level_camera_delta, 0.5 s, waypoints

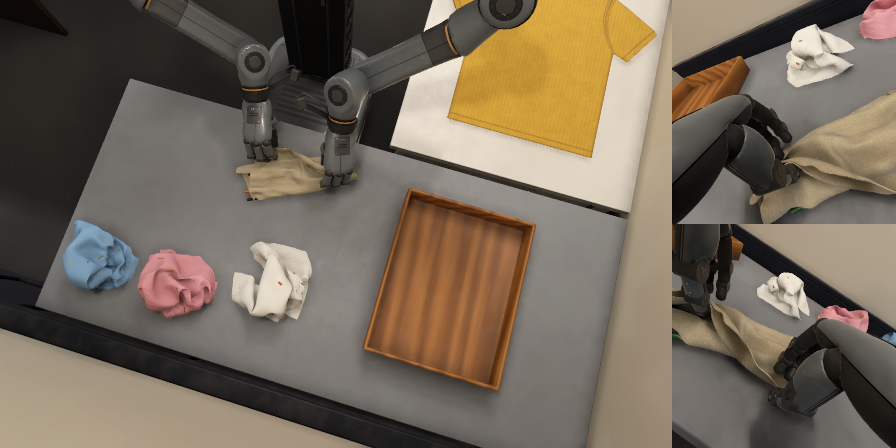R -155 1143 419, 14 96 -23, -16 -21 -97, 18, tips 17 27 123, 25 61 125, 6 61 125, -14 64 121. L -25 1120 356, -22 97 -6, -14 3 99, 22, tips 17 -26 123, 26 -72 125, 6 -57 125, -14 -59 121. Base. Camera 1165, 0 98 20, 100 0 0

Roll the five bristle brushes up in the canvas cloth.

R499499494500500500483t500508500i499489500m500490500r500492500 L500500500500500500501t500500500i500500500m500499500r500499500 B500500500
